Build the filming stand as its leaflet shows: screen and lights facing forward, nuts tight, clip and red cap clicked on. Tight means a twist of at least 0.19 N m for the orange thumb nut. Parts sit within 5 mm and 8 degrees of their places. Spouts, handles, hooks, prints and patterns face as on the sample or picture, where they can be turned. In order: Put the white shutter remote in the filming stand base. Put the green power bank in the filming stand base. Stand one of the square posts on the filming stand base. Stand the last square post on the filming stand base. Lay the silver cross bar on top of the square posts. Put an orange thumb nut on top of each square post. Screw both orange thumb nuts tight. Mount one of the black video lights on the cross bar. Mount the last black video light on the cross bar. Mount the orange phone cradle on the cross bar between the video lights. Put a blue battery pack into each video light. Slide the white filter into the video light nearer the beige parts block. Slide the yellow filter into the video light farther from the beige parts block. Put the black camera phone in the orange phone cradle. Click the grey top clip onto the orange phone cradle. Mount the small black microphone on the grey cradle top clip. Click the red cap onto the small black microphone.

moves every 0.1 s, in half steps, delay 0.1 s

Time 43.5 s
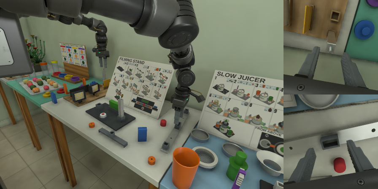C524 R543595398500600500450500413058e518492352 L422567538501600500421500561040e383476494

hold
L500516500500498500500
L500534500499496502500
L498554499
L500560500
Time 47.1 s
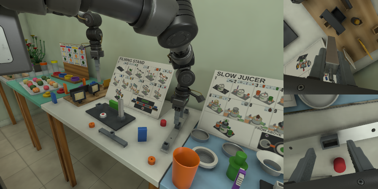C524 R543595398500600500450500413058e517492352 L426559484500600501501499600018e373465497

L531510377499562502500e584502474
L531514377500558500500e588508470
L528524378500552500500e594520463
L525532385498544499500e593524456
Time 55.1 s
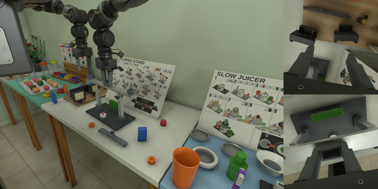C524 R454562424500600500577500437036e490465383 L408556476500600500564500577060e358462498

hold
R499498497
hold
R499500497
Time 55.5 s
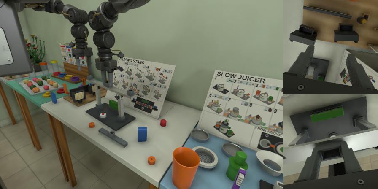C524 R454562424500600501577500436036e490466383 L408556476500600500564500577060e358462498

R499506497499500502500
R497512496
R499514497
R501514498
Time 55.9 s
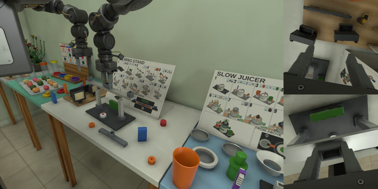C524 R454564424500600500577500437036e491467383 L408556476500600500564500577060e358462498

R501516498
R498520499
R498524499
R498520499
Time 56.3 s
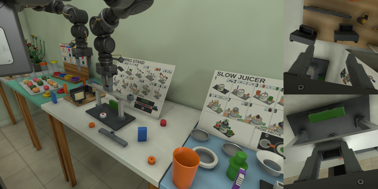C524 R454568424500600500577500436036e490470383 L408556476500600500564500577060e358462498

hold
hold
hold
R501502498500500500514
hold
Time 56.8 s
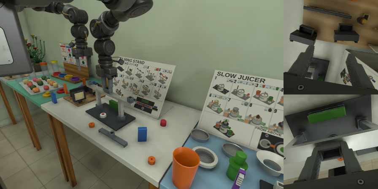C524 R454571424500600500577500436036e490472383 L408556476500600500564500577060e358462498

hold
hold
hold
hold
R498488499 L500488496
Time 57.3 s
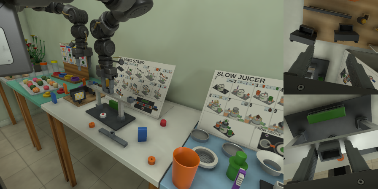C524 R454571424500600500577500436050e490473383 L408556476500600500564500577060e358462498

R500468500 L499470488
R506446492500498500500 L504464464500498500500
R517432475500490500500 L512470430500494500500e544472492
R534438450500480500500 L521490401500490500500e579480488
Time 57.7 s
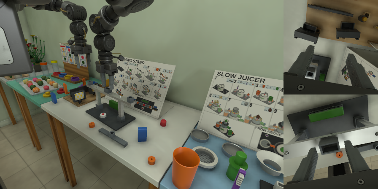C524 R455564423500600500578500437050e491469383 L408551472500600500563500578060e358460498

R555460424500468500500 L531508391500486500500
R570488407500458500500e573468429 L539526388499484502495
R572508404499450502500 L543536394499484502500
R569520405499446502500 L543542399500482500492
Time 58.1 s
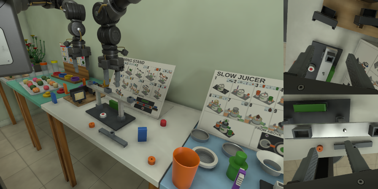C524 R465558409500600501590500456050e502460372 L414554451500600501556500583055e377458494

R566526405498440499500 L544546401498480499500
R566532405498438499500 L543548403498480499500
R564536406500434500500 L545552404498480499500e617546430
R566542405500434500500 L544558406500480500500e611552423
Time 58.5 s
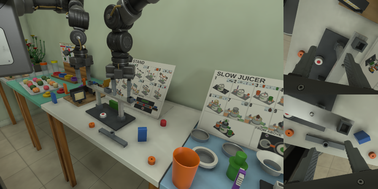C524 R478563390500600500600500495050e515461357 L422563432500600500545500590052e402466485

R565544407500434500500 L545560408500480500500
R564550409500434500500 L541566411500482500497
R561552412500434500500e542548396 L540570417499484497500
R560556414498436499500e536554395 L534576421499484497497
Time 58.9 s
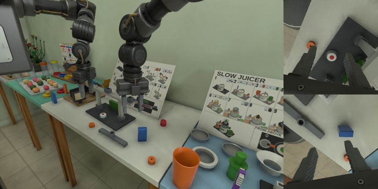C524 R491572373499600501592500538050e525466339 L431575414499600500533500594052e421477470

R557560415498442499500e530564388 L531582428501486498500
R557564419500448500500e519566389 L525582441500488500500
R555570424500452500500e512562399 L517578457
R545574435500460500500e502566414 L508566475498496499500
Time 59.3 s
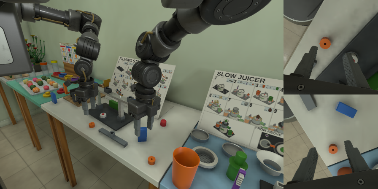C524 R502584356499600500572500570050e531478318 L437591401499600500524500597049e430492456

R533570451500472500500e497560434 L503548490
R522562468501482498500 L500530500
R512548484 L500514500
R505530494
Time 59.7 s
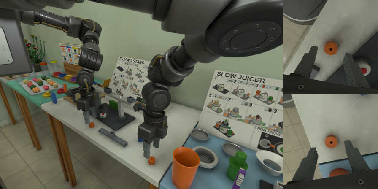C524 R508597347500600500558500581050e531489304 L437599399500600500523500597049e430501452

R501514498
hold
hold
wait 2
R499516502 L497518501
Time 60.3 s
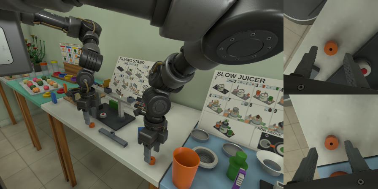C524 R508600347500600500558500582050e530492304 L437600399500600500523500597049e430501452

R499532502 L497534501
R499540502 L497540501
R499534502 L502532501
R500520500 L500520500
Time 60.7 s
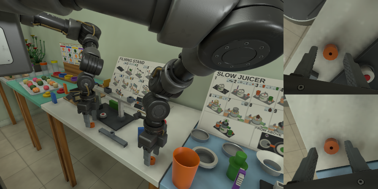C524 R508605347500600500558500581050e529495305 L437605399500600500523500597049e429505452

hold
R500500500500500500500
R500500500500500500473 L498500499501500498474
hold
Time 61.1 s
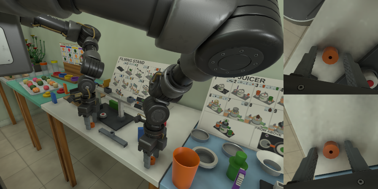C524 R508607347500600500558500581050e529497305 L437607399500600500523500597049e428507452

hold
hold
hold
hold
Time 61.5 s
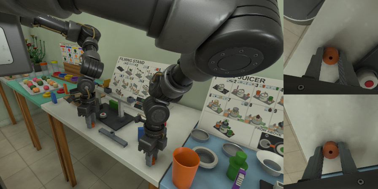C524 R508607347500600500558500581027e529497305 L437607399500600500523500597027e428507452

hold
R500498500500500500496
hold
hold
R497500501
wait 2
R500500500
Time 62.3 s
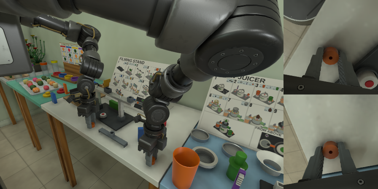C524 R508607347500600500558500581027e529497305 L437607399500600500523500597027e428507452

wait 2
R498478504 L498480504
R494456513500496500500 L495460511500498500500
R482430533500484500500 L485438531500492500500e497448534
R468420551498474499500 L475428550500486500500e486436551
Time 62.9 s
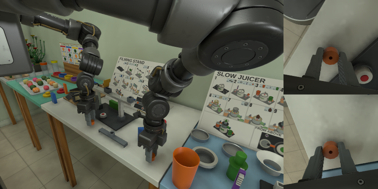C524 R508602349500600501557500582027e530494305 L437602400500600500522500597027e428505453

R461418566498466499500 L470418566500482500500
R459424569497460501500 L469416572499478502500
R460432567499458502500 L474416572499474502500
R462438564500458500500 L481414571502470501500
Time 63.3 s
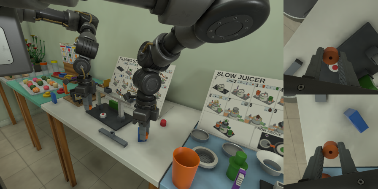C524 R500587361500600500536500593027e530485317 L431587413501600500510500600027e424492464

R464444560500458500500e486454573 L491412569502470501500
R463446562500458500500 L499412571502472501500
R463450562500458500500 L510416571500476500500
R461452566500458500500 L521428570500478500500e445426540
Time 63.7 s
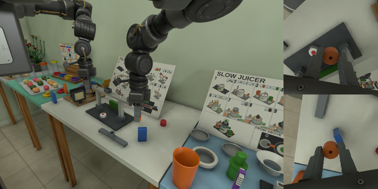C524 R493576373500600500508500600027e528476331 L430570426500600501490499600027e414476476

R461452566500458500500 L530456561500482500500e461450525
R461454566500460500500 L533486552500488500500
R461454570501460503500 L524510534500494500500
R456458576501460503500 L512524517
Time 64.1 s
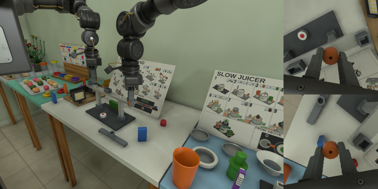C524 R486566386500600500480500598027e523469345 L435562438500600500480500598027e406466482

R452460585500460500500 L503520504
R446468587500462500500
R452492581500470500500
R461514566502478501500
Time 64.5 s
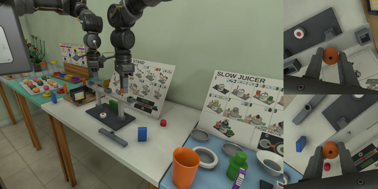C524 R477560402499600500455500589027e514464359 L436565439500600501479500598027e405469483

R477530538
R492532516
R499522502
hold
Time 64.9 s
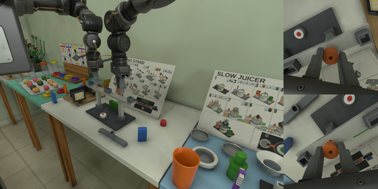C524 R473565409499600500449500586027e508467367 L436565439500600500479500598027e405469483

hold
hold
hold
R500506500499498497500 L500506500
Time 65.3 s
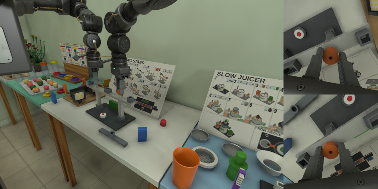C524 R472565409499600500449499586027e508468367 L436565439500600500479500598027e405469483

R500512500 L500512500
R498516499 L500516500
R498516499 L500514500
R500516500 L500516500
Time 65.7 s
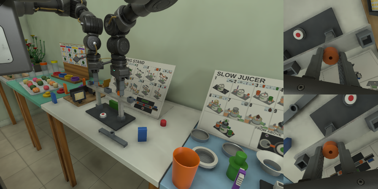C524 R472567409500600500449500586027e507469368 L436568439500600500479500598027e405470483

R500516500 L500514500
R501512498 L500510500
L500504500
hold
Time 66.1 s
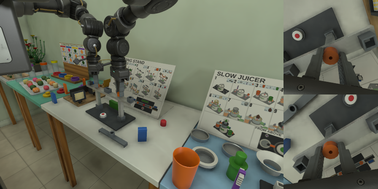C524 R472569409501600500449500586027e507470369 L436570439501600501479500598027e406473483

hold
R503504499
R504498497
R504496497
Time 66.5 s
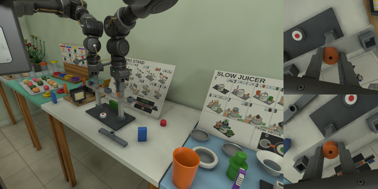C524 R472569409500600500448500586027e507470369 L436570439501600501479500598027e406473483

hold
hold
hold
hold
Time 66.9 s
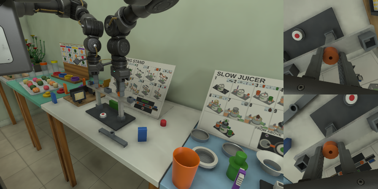C524 R473568409500600500449500586027e507470368 L436570439500600500479500598027e406473483

R499488502
R499474502
R497462501
R498462499
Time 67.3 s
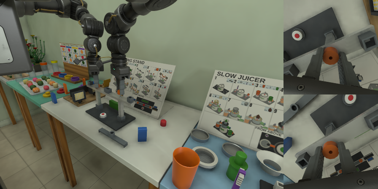C524 R473565409500600500449500586027e507468368 L436570439500600500479500598027e406473483

R497468501e496468498
R500476500e500474496
hold
R500494500
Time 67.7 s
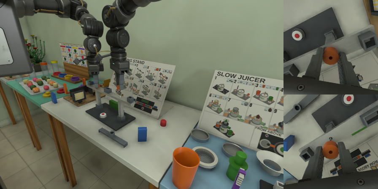C524 R472559409500600500449500586027e507463367 L436570439500600500479500598027e406473483

hold
hold
R498518499
R498538499
R498546499
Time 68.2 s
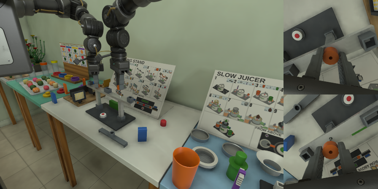C524 R472561409500600500449500586027e507463367 L436570439500600500479500598027e406473483

R502538501502502501500
R500524500502512501500
R501514498500522500500
R498508499500528500500
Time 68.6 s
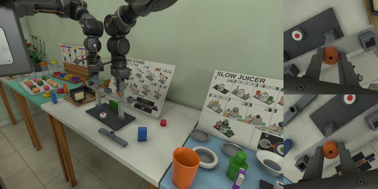C524 R472568409500600500453500588027e507469368 L436570439500600500479500598027e406473483

R500508500500530500500
R500508500500530500500
R500508500500528500500
R501510498500518500500
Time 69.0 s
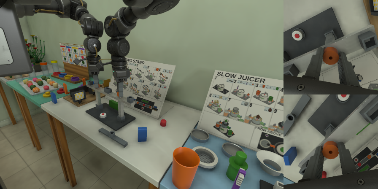C524 R472569409500600500471500596027e508471368 L436570439500600500479500598027e406473483

hold
R500500500
hold
hold
R500498500500544500492 L500500500500544500492
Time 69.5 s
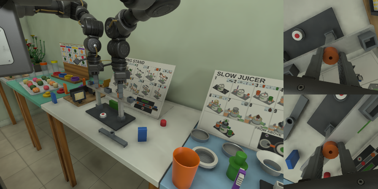C524 R472570409500600500476500597027e508473368 L436570439500600500479500598027e406473483

R500498500500586500500 L500500500499590502500e503488499
R500500500500614500500 L500500500499618502500
R500500500500614500500e501508498 L500500500500620500500
R500502500500616500500e501500503 L498500499500622500500
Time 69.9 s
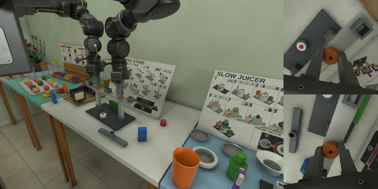C524 R472570409500600500521500598027e508475367 L436570439500600500525500597027e406471483

R500500500500616500500 L498500499500622500500
R498500499500618500500e499494502 L500500500500624500500e508484493
R498500499500618500500 L500500500501622503500
R500500500500616500500e500502500 L500500500501622503500
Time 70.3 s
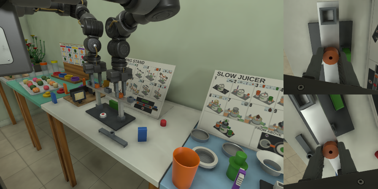C524 R472570409500600500584500555027e508476367 L436570439501600500588500548027e407469482

R500500500500618500500e502498501 L498500499500622500500
R500500500500616500500 L498500499500624500500
R498500499500616500500e502504501 L497502501500622500500
R500500500500618500500e499496502 L498502499502622501500e503496499
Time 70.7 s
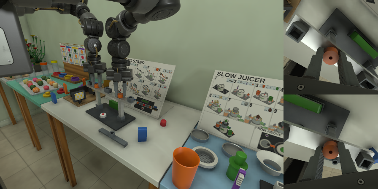C524 R472570409500600500598500481027e508475367 L436570439500600500595500470027e408467481

R500500500500618500500 L500502500501622503500e511486492
R500500500500618500500e502502501 L498502499502622501500
R500500500500616500500e502496501 L499502502499622502500
R500500500500616500500 L499502502500622500500
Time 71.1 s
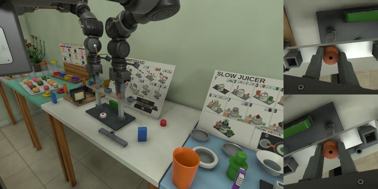C524 R472570409500600500557500418027e508476367 L436570439500600500543500410027e409465480

R500500500500616500500e502502501 L499502502500622500500
R500500500498616499500e498500504 L497502501502622501500
R500500500500616500500e499500502 L500502500502622501500e503504499
R500500500500616500500e501504498 L500502500502622501500
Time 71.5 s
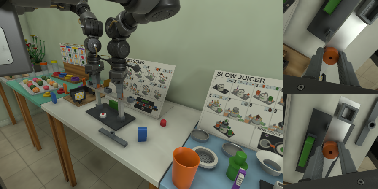C524 R472570409500600500483500401027e508475367 L436570439500600500464500407027e410463479

R500500500500618500500e499496502 L499502502500622500500e501504498
R500502500498616499500 L499502502500622500500
R500502500498618499500e501504503 L499502502500622500500
R501502498500616500500e499498502 L500502500500622500500e500504500
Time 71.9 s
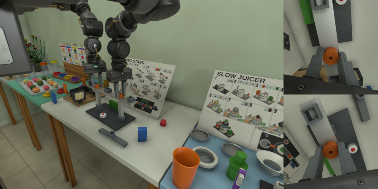C524 R472570409500600500419500442027e508475367 L436570439500600500408500462027e410463479

R501502498500616500500 L500502500502622501500e497514505
R501502498500616500500 L500502500502622501500
R500502500498610499500 L500502500499614502500
R500502500498574499500 L500502500499578502500
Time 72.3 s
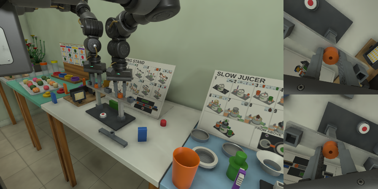C524 R472570409500600500401500515027e509477367 L436570439500600500408500540027e409464480

R500502500500534500500
L500502500500508500500
Re498496504
hold
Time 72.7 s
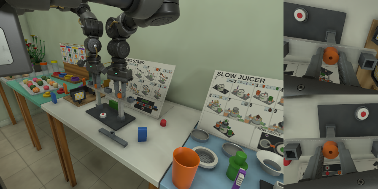C524 R472570409500600500412500547027e509479366 L436570439500600500428500569027e409464479

hold
hold
R501502498500500500512 L500502500500498500512
hold
hold
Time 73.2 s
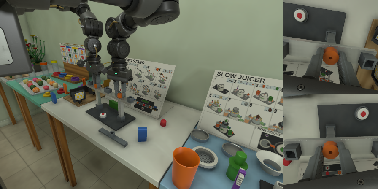C524 R472570409500600500412500547027e509478367 L436570439500600500428500569027e409464479

hold
hold
L500498500500500500500
R498498499500474500500 L498498499500476500500
